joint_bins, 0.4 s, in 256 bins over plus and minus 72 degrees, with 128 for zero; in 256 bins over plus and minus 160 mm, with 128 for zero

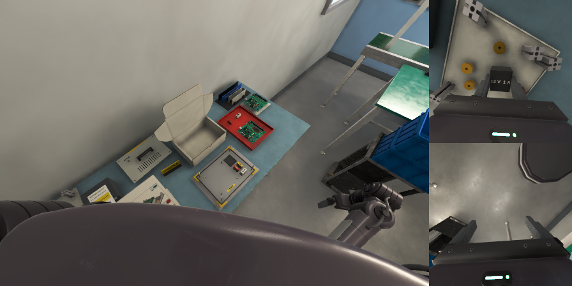R joints -4 -5 48 101 -11 -95 -37, 317 -467 49, 0 0 -100, 0 100 0, 110. L joints 102 121 -142 69 -49 8 118, 42 685 33, 0 0 -100, -96 27 0, 43. Torso joints 844. Base. Head 10 58. Camera 120 15 741, 52 9 -85, 17 -99 0

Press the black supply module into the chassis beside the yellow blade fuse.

128 128 128 128 128 128 128 255 110 135 155 147 116 122 132 76 128 128 128 128 128 128
